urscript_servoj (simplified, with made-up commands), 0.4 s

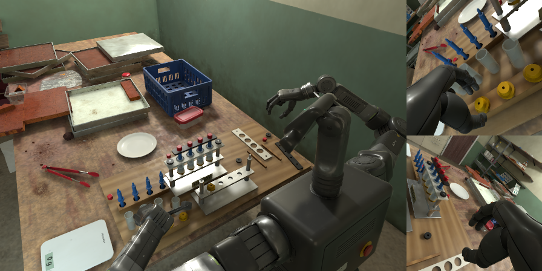R joints 75 78 -40 109 111 -59 -20, 501 -291 271, 23 25 -94, 63 70 34, 40, tips 14 20 124, 24 75 126, 6 75 125, -10 40 66, -21 39 59. L joints 28 99 -33 139 46 -50 64, 400 338 74, 3 0 -100, -100 1 -3, 43, tips 15 -18 124, 23 -76 125, 6 -75 125, -10 -40 67, -21 -39 60. Torso joints 152. Base. Camera -122 467 886, 66 -42 -62, -53 -85 1
right: servoj([1.3166, 1.3637, -0.7054, 1.9047, 1.9319, -1.0342, -0.3480])
right: rq_move(148)
right: set_thumb([0.014, 0.020, 0.124])
right: set_index([0.024, 0.075, 0.126])
right: set_middle([0.006, 0.075, 0.125])
right: set_ring([-0.010, 0.040, 0.066])
right: set_little([-0.021, 0.039, 0.059])
left: servoj([0.4809, 1.7194, -0.5692, 2.4247, 0.8023, -0.8680, 1.1256])
left: rq_move(142)
left: set_thumb([0.015, -0.018, 0.124])
left: set_index([0.023, -0.076, 0.125])
left: set_middle([0.006, -0.075, 0.125])
left: set_ring([-0.010, -0.040, 0.067])
left: set_little([-0.021, -0.039, 0.060])
set_torso([0.152])
set_base([0.000, 0.000, 0.0000])

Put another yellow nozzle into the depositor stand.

right: set_thumb([0.015, 0.019, 0.124])
right: set_index([0.024, 0.074, 0.126])
left: servoj([0.4609, 1.6955, -0.5994, 2.4120, 0.7478, -0.8612, 1.1506])
left: rq_move(157)
left: set_thumb([0.015, -0.022, 0.124])
left: set_index([0.023, -0.073, 0.125])
left: set_middle([0.006, -0.071, 0.125])
set_base([0.000, 0.000, 0.0003])
